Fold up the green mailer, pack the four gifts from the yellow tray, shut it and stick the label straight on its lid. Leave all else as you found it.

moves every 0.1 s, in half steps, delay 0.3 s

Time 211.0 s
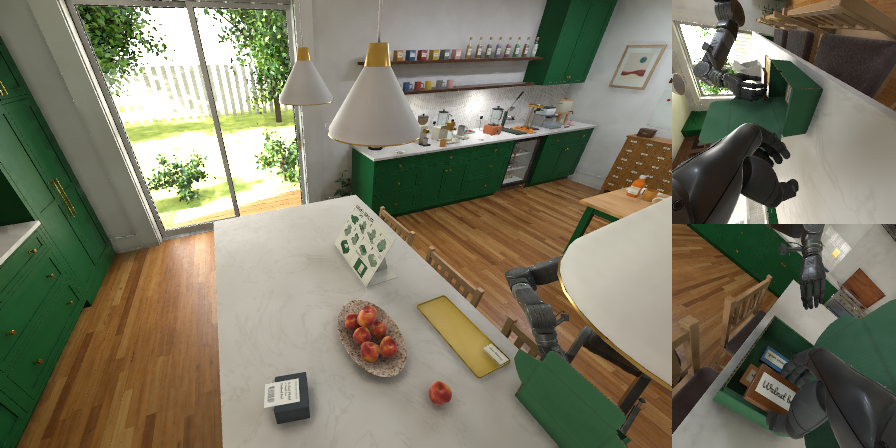C532 R673737375501600500531500405050t515513624i521577625m504578626r488579622l473573609e690712464 L701734301433569473537500407031t515476625i521430626m504430625r487430622l473428609e812714311

R501572504
R499548502
R501524502
hold
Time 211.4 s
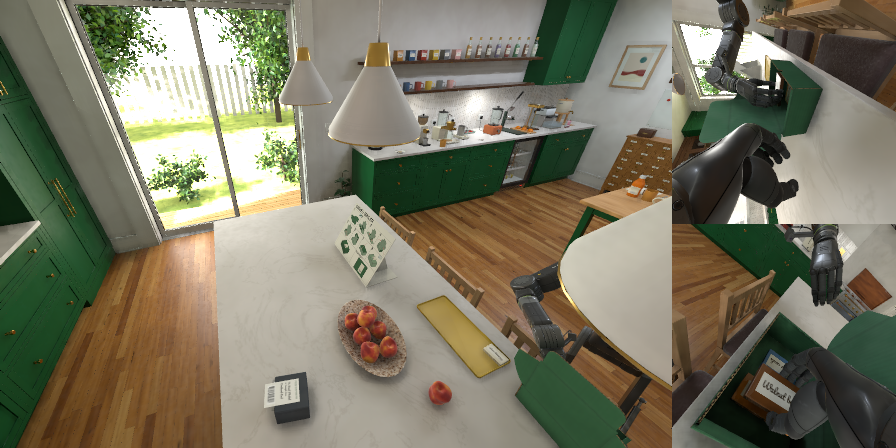C532 R676750367500600500533500406050t515513624i521577625m504578625r488578622l473573609e693718458 L701734301433569473537500407031t515476625i521430626m504430625r487430622l473428609e812714311

hold
hold
hold
hold
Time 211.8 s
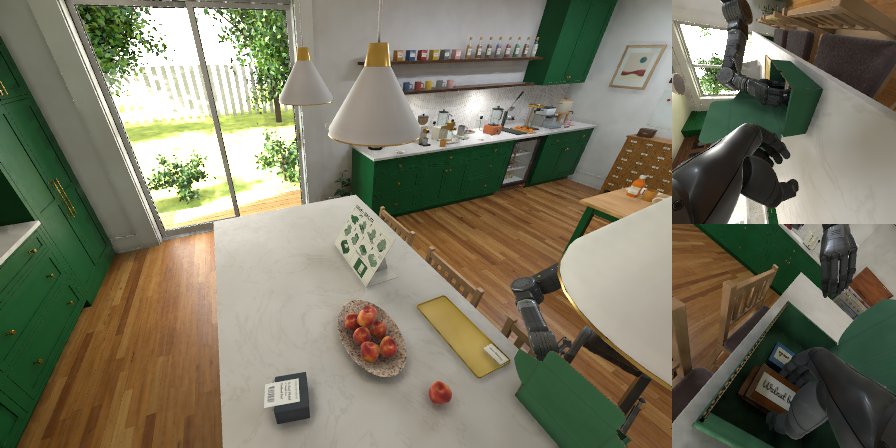C532 R675757367500600500533500406050t515513624i521577625m504578625r488578622l473573609e695720459 L701734301433569473537500407031t515476625i521430626m504430625r487430622l473428609e812714311

R501496502
hold
R501496502
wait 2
R501498502t500512499i500494499m500496499r500498500
Rt500501500i500499500m500499500r500499500
Rt500499500i500501500m500501500r500501500l500501500
Rt500499500i500502500m500502500r500502500l500502500
Rt500499500i500503500m500503500r500503500l500503500
Rt500498500i500503500m500503500r500504500l500504500
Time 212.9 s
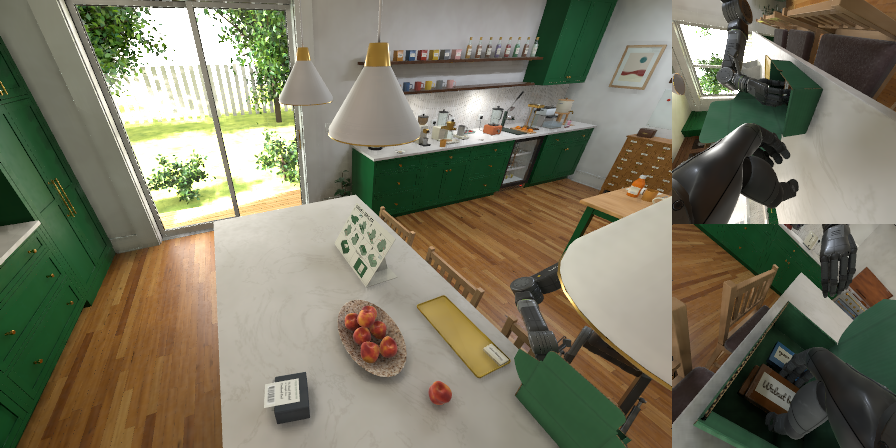C532 R675757367500600500533500406052t515511624i521578625m504578626r488578622l473573609e695720459 L701734301433569473537500407031t515476625i521430626m504430625r487430622l473428609e812714311

Rt500495500i500507500m500506500r500507500l500509500
Rt500497500l500513500
Ri500504500
hold
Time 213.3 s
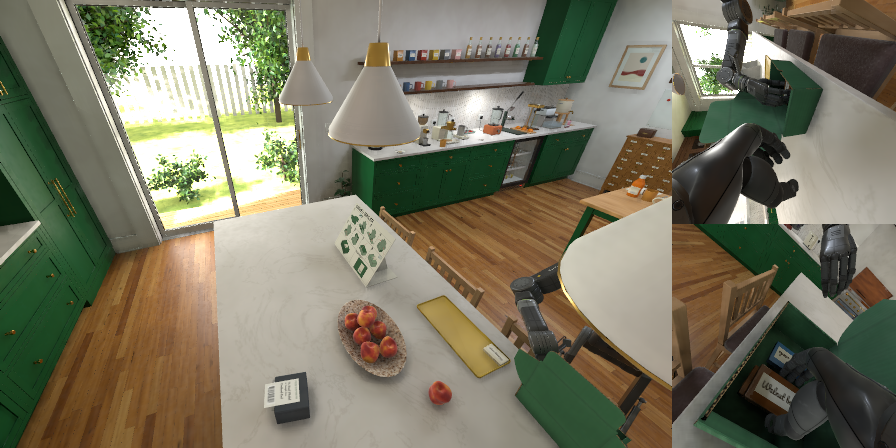C532 R675757367500600500533500406057t515509624i521581625m504581626r488582622l473576609e695720459 L701734301433569473537500407031t515476625i521430626m504430625r487430622l473428609e812714311

Rt500501500
hold
R501478502
R501446502
R500414500
R500404500
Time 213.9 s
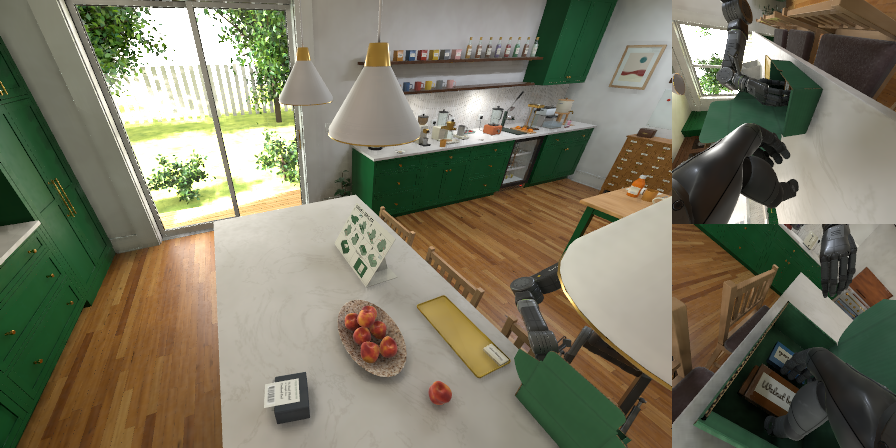C532 R675757367500600500533500406064t515507624i521586625m504586626r488587622l472589609e695720459 L701734301433569473537500407031t515476625i521430626m504430625r487430622l473428609e812714311

R499420512500508500500
R493454531500522500500e488484536
R488484549500534500500
R486496556501540498500
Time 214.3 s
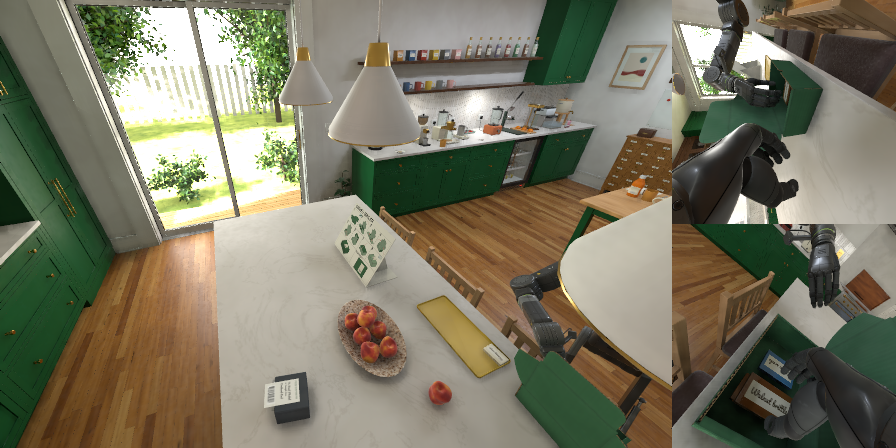C532 R675744367500600500533500406064t515508624i521586625m504586626r488587622l472589609e692715458 L701733301433569473537500407031t515476625i521430626m504430625r487430622l473428609e812714311

R485496554500540500500
R485498552500540500500
R487498553500540500500
R487496553500540500500
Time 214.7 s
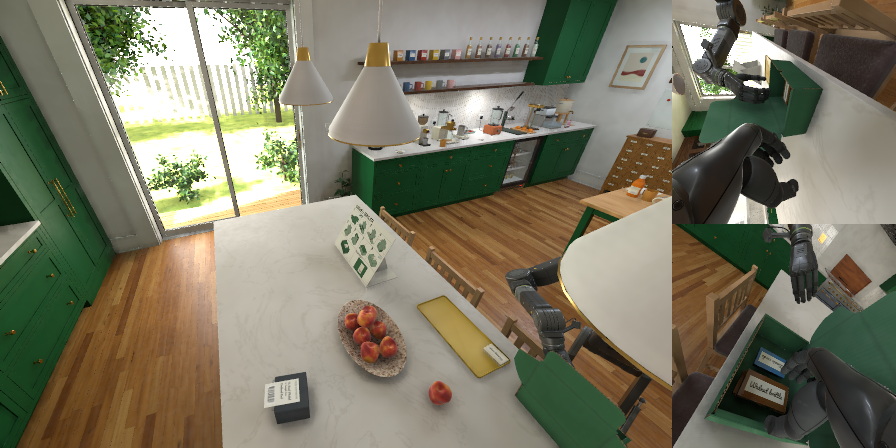C532 R673738374500600500515500401064t515508624i521586625m504586626r488587622l472589609e691714467 L701734301433569473537500407031t515476625i521430626m504430625r487430622l473428609e812714311

R487496554500540500500
R485496552500540500500
R485498552500540500500
R485496552500540500500
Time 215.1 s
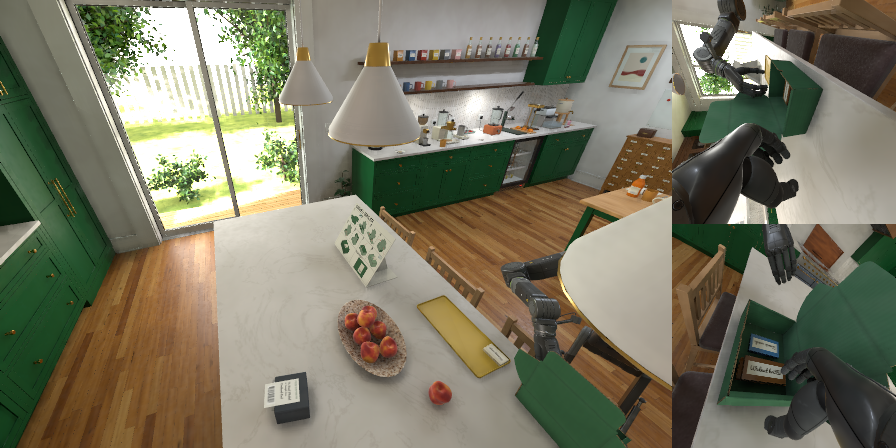C532 R670738384500600500488500401064t515508624i521586625m504586626r488587622l472589609e692714479 L701734301433569473537500407031t515476625i521430626m504430625r487430622l473428609e811714311

R485498552500540500500
R484498550500540500500
R483500547500540500500
R483502545502540501500
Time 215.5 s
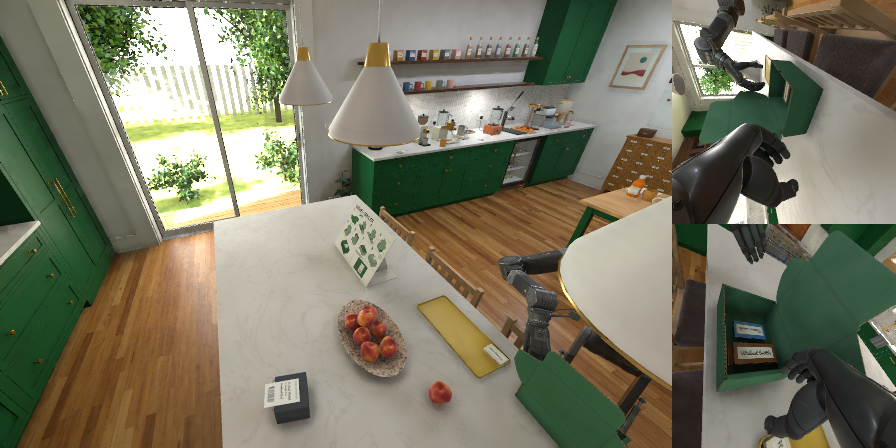C532 R667738394500600500462500408064t515508624i521586625m504586626r488587622l472589609e694714489 L701733301433569473537500407031t515476625i521430626m504430625r487430622l473428609e811714311

R482502543502540501500
R478504542502540501500
R475504539500540500500
R474508534500540500500
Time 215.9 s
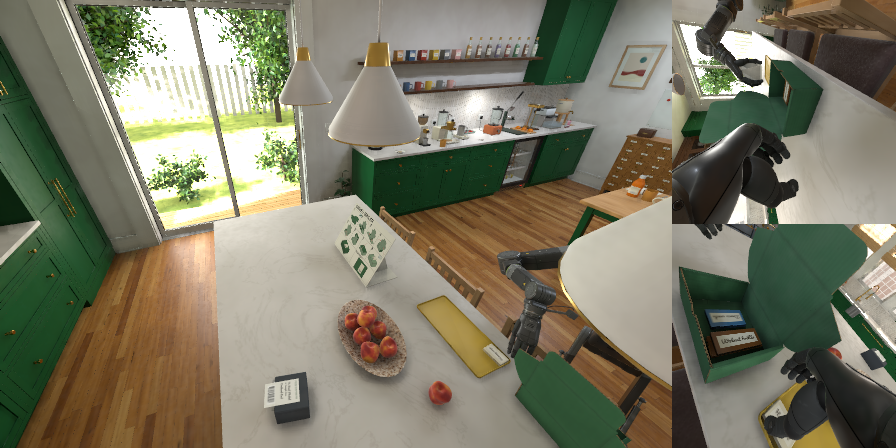C532 R664738403500600499439499421064t515508624i521586625m504586626r488587622l472589609e696713497 L701733302433569473537500407031t515476625i521430626m504430625r487430622l473428609e811714311

R469512529500540500500
R463516521500540500500
R467514514502532501500
hold
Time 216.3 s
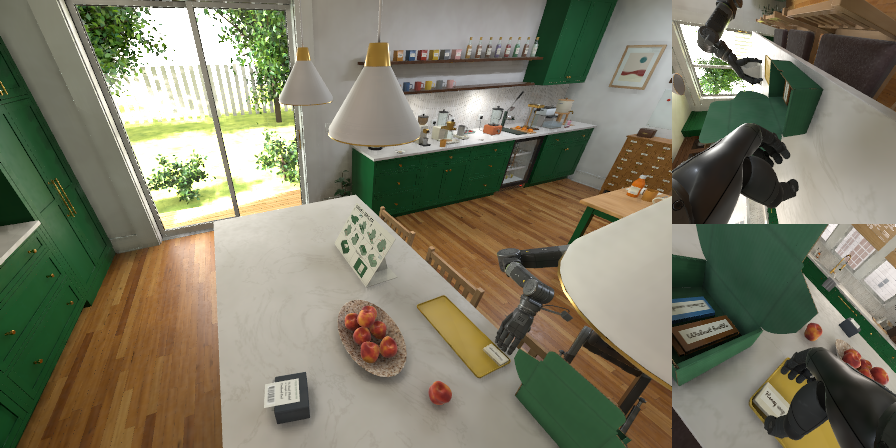C532 R659739411500600500420500440064t515508624i521586625m504586626r488587622l472589609e697712500 L701733302433569473537500407031t515476625i521430626m504430625r487430622l473428609e811714311

R498500501
R504498501500500500500
hold
R502502501r500499500
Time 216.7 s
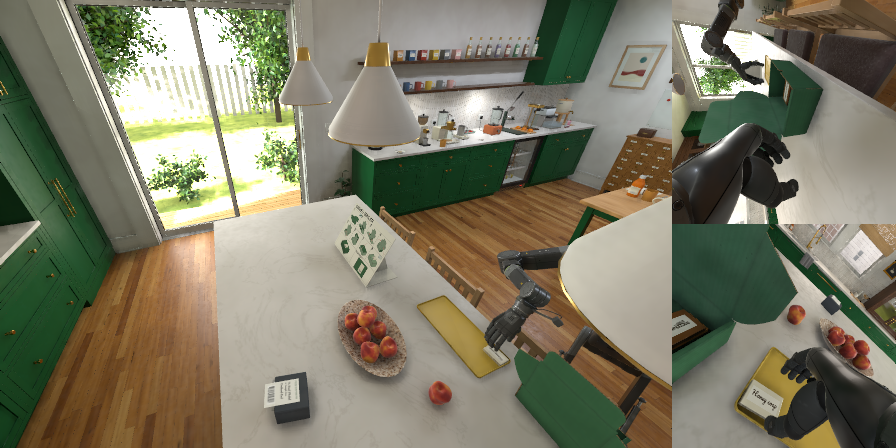C532 R653742414500600500409500458064t515508624i521586625m504586626r488587622l472589609e697714498 L700734301433569473537500407031t515476625i521430626m504430625r487430622l473428609e811714311

R497526497
R491554493
R491566493
R493558494e509516498
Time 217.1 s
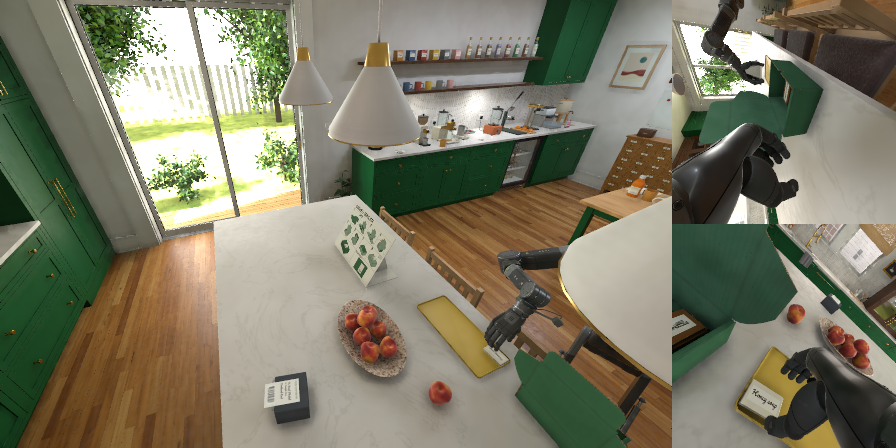C532 R653742414500600500409500458064t515508624i521586625m504586626r488587622l472589609e697714498 L701733302433569473537500407031t515476625i521430626m504430625r487430622l473428609e811714311

R497544497
R500532500
R502520501
hold
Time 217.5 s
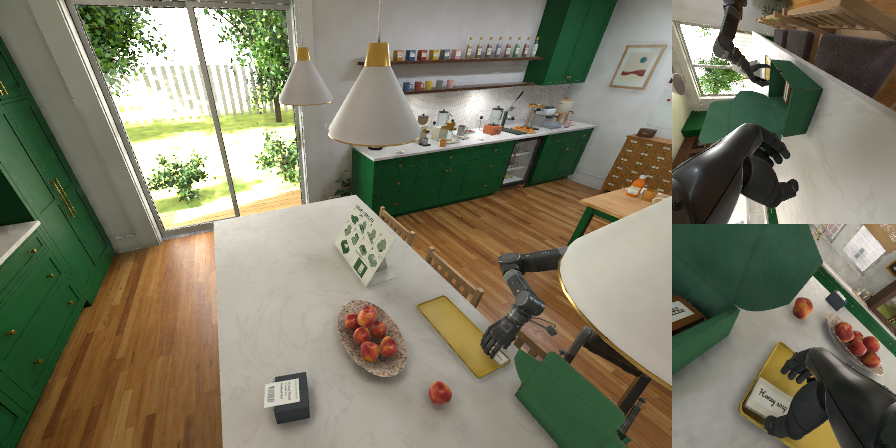C532 R651754413501600500409501458064t515508624i521586625m504586626r488586622l472589609e699718497 L700734301433569473537500407031t515476625i521430626m504430625r487430622l473428609e811714311

R497500497
R493502496
R491506495t500501500
R495510496t500503500
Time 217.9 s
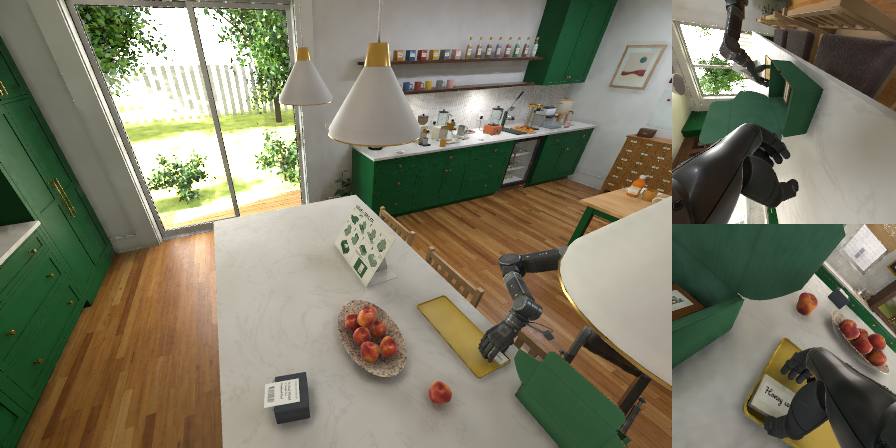C532 R650758413501600500409500458064t515507624i521586625m504586626r488586622l472589609e700719497 L701733302433569473537500407031t515476625i521430626m504430625r487430622l473428609e811714311

R498510499t500505500
Rt500508501
Rt500509501
Rt500510501
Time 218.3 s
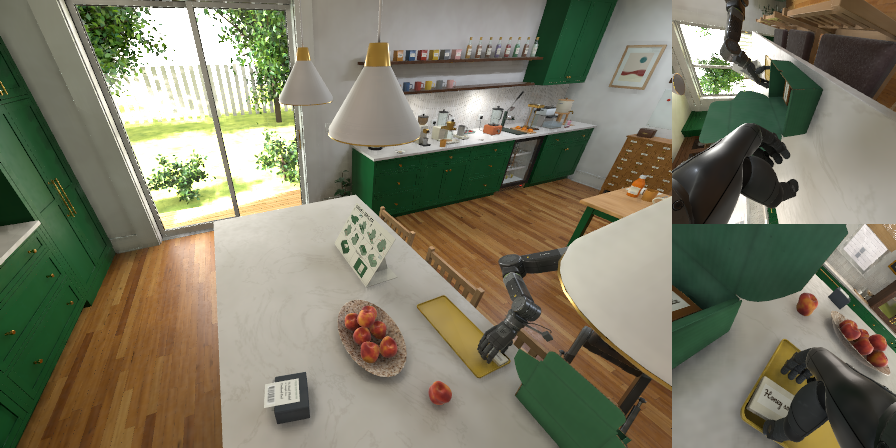C532 R649758412501600500409501458068t515503624i521586625m504586626r488586622l472589609e699719496 L701733301433569473537500407031t515476625i521430626m504430625r487430622l473428609e811714311

Rt500511500
R500506500t500512500
R500498500
R498494499t501512500
R500492500t501503500
R500492500t500496500
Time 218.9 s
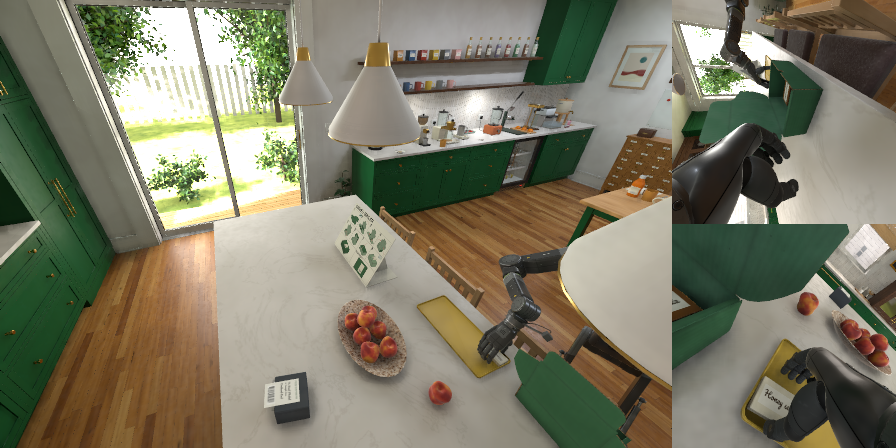C532 R649758412502600500409502458068t515504624i521586625m504586626r488586622l472589609e699719496 L701733301433569473537500407031t515476625i521430626m504430625r487430622l473428609e811714311

R498496499t500494500
R496498499t500495500
hold
R501500498
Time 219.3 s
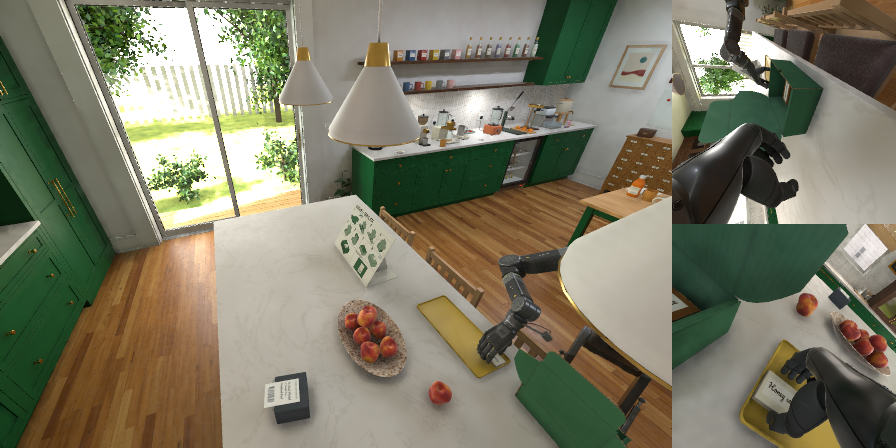C532 R648758412501600500409501458058t515513624i521586625m504586626r488586622l472589609e699719496 L700734301433569473537500407031t515476625i521430626m504430625r487430622l473428609e811714311

R502506499
R502508501
R502506501
hold
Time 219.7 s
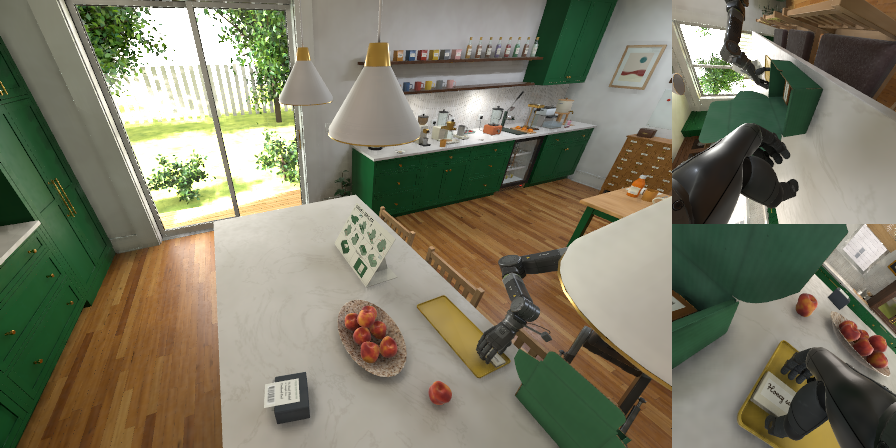C532 R648758411500600500409500458063t515508624i521586625m504586626r488586622l472589609e699719495 L701734301433569473537500407031t515476625i521430626m504430625r487430622l473428609e811714311

hold
hold
hold
hold
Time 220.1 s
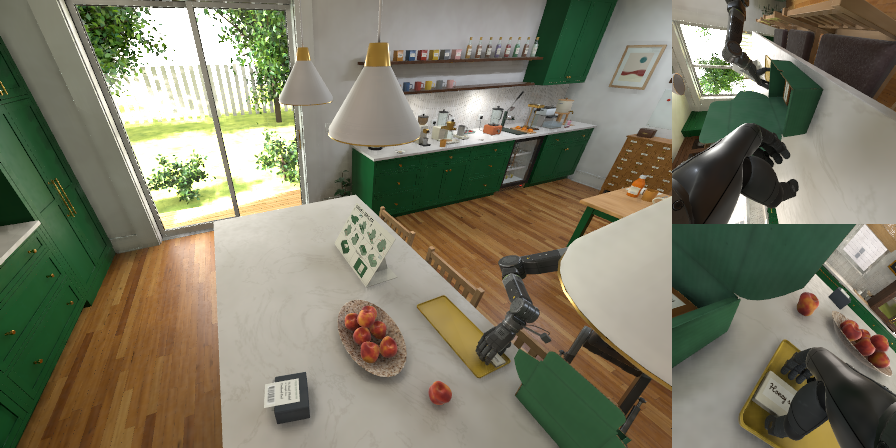C532 R648760411500600500409500458063t515508624i521586625m504586625r488586622l472589609e699720495 L701733301433569473537500407031t515476625i521430626m504430625r487430622l473428609e811714311

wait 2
Rt500506500i500495500m500494500r500495500l500494500
Rt500512500i500489500m500489500r500489500l500489500
Rt500512500i500488500m500488500r500488500l500489500
Rt500511500i500488500m500488500r500488500l500489500
Rt500501500i500498500m500500499r500495500l500496500
Rt501511498i500496499m500500499r500498499
Rt501520496i499493498m500499499
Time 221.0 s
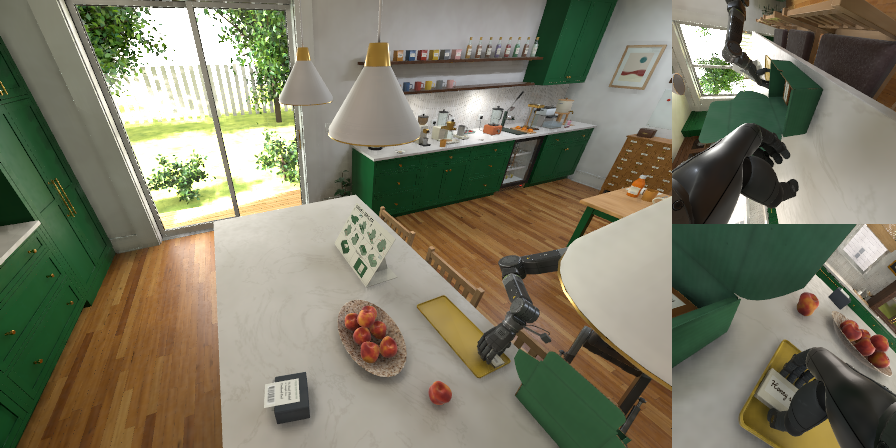C532 R648760411500600500409500458045t515517625i521577626m504576626r488575622l472577609e699720495 L701733301433569473537500407031t515476625i521430626m504430625r487430622l473428609e811714311

Rt501522495i499490498m500496499r500498499
Rt501522496i500487498m500492499l500499500
Ri500486498l500497500
hold
